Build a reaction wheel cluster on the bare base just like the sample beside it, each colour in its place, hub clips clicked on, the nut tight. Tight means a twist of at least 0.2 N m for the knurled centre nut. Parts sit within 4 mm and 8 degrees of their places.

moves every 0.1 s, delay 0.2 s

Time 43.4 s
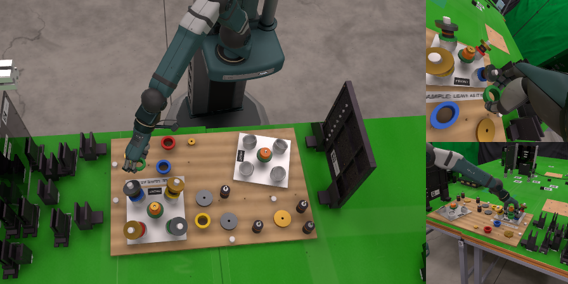C561 R461834412496600496449495414039t515519624i521573625m505574625e517745508

R555498517499487504500
R555499517499487504500
R555499516499486504500
R556498516499485504500
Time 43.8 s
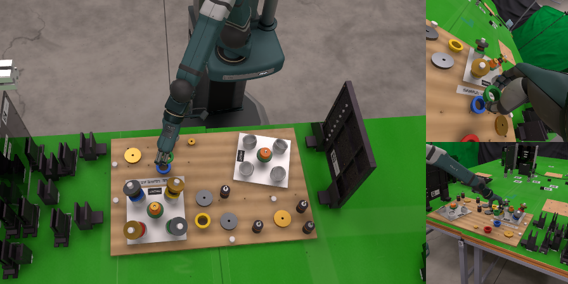C561 R484833418490599492466489407039t515519624i521573625m505574625e527739520

R557498517500484504500
R556498517500483505500
R554499516501482505500
R552499515501482505500
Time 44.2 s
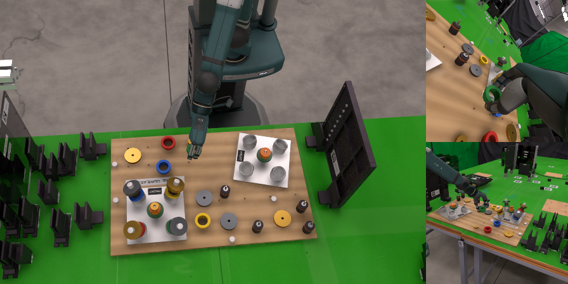C561 R507832425485598488488486402039t515519624i521573625m505574625e534736531

R550498514501482505500
R548498514501482505500
R546499513502482506500
R545499513502482506500
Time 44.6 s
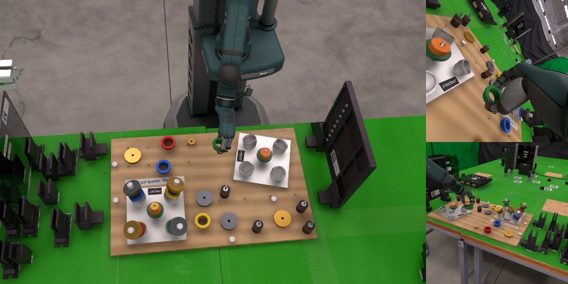C561 R528832431480597484515487402039t515519624i521573625m505574625e537735541

R544499513503482505500
R544498513503482506500
R542498512503482506500
R541499512503482506500
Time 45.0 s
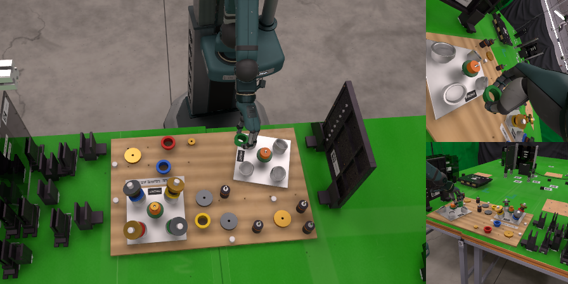C561 R546831436476595481542492409039t515519624i521573625m505574625e537736546

R540499512503482506500
R540499513503482506500
R540499513504483506500
R540499512504483506500
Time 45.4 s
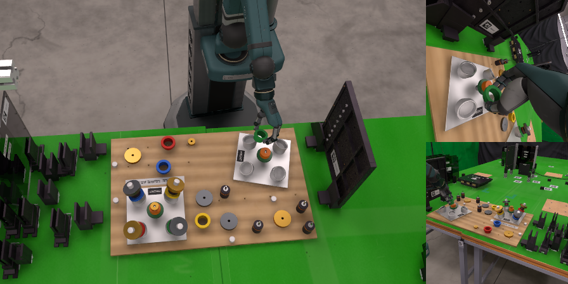C561 R560830440472594478562500422039t515519624i521573625m505574625e536736546

R540500512504483506500
R537503511504484506500
R527515506502488505500t502514498m499495499
R515526500501493503500
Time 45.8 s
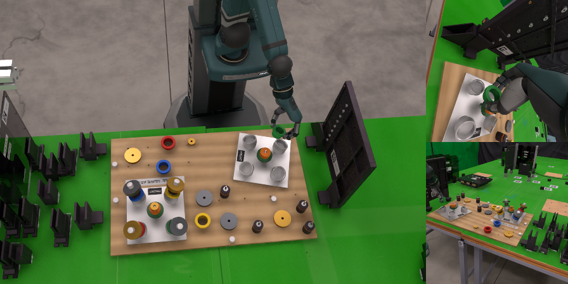C561 R576830444469592476580511440039t515519624i521573625m505574625e536735543

R505525497
R500517497500501500500
R499508499499501499500
R500503500
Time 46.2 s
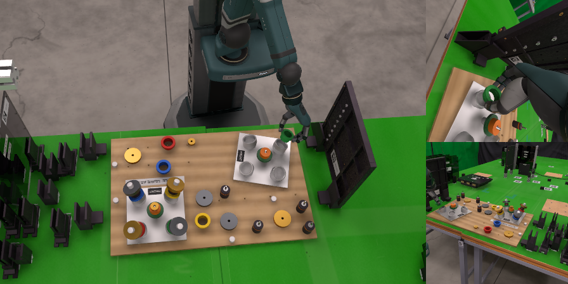C561 R584837445467591474587518453039t516519624i521573625m504573625e540736535

hold
R500500500
hold
hold
hold
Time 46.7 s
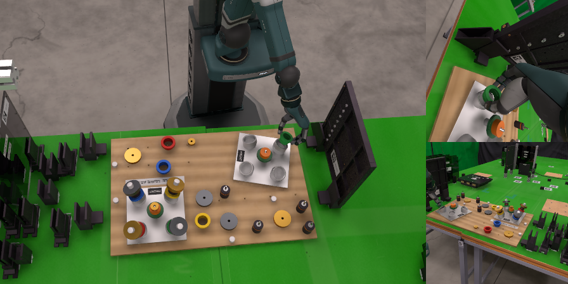C561 R584841445468591473586517452039t516519624i521573625m503573625e541736533

R499503499501499501500
R498506497501498502500
R498506497500498502500
R498505498
R498504499500501500500t500514497
R498504498
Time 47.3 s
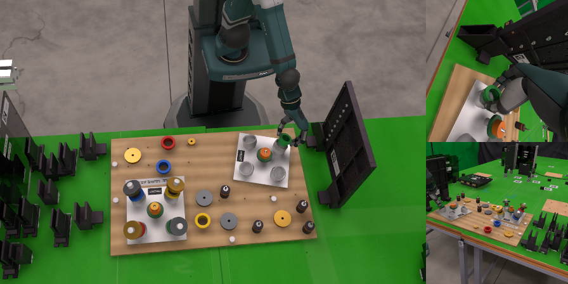C561 R583842444466590474587519454039t516519624i521573625m503573625e542736531

R498505498
R498507498499501500500
R498507498
R497506497
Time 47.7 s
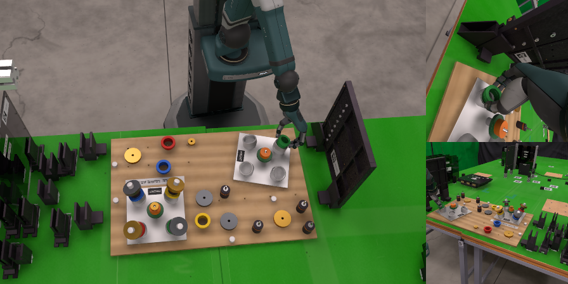C561 R583845443466590474586519453038t516520624i521573625m503573625e543736530

R498504497
R499503498500501499500
R499503499t498513497m501498499
R499503499500500500500
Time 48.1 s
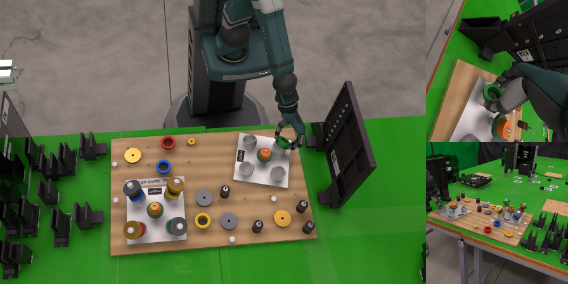C561 R582847443466590473586519453037t517520624i521574625m503572625e543737529

hold
hold
R503491502500498501500
R506479505501497501500
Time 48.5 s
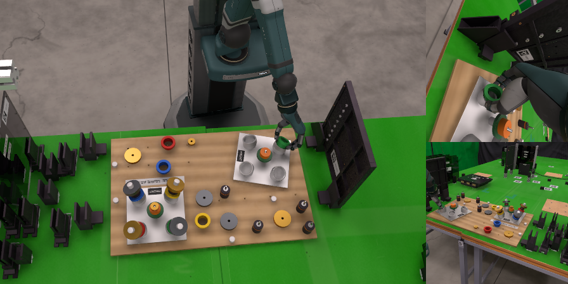C561 R582847443466590474586518452037t516520624i521574625m504571624e543737528

R502467507500501499500
R494464505498505496500
R482474499497510494500
R473489494496514493500t502512498i500489498m500498500
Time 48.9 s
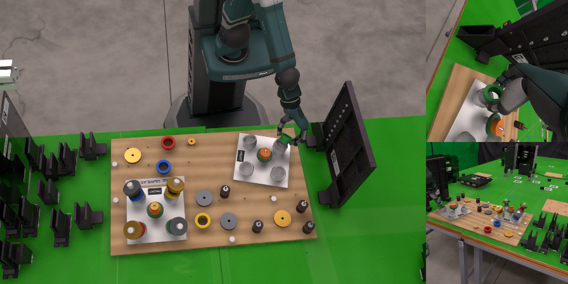C561 R583841444466590473587519454037t513521623i521574625m504572624e540736534

R470497491495516492500
R468500490495516492500
R468501489496516493500
R467501489496516493500t504512498
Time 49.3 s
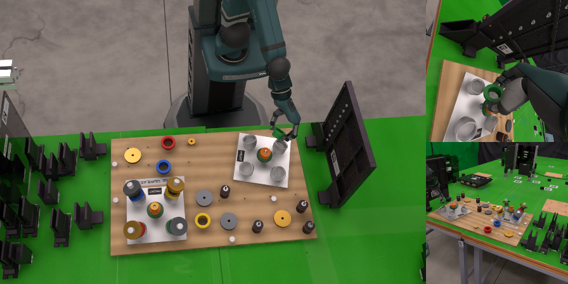C561 R573832443471592473577506437037t513521623i522574625m504572625e536736543

R467501490495516493500
R467501490495516492500
R466501489496516492500
R466501489497516493500
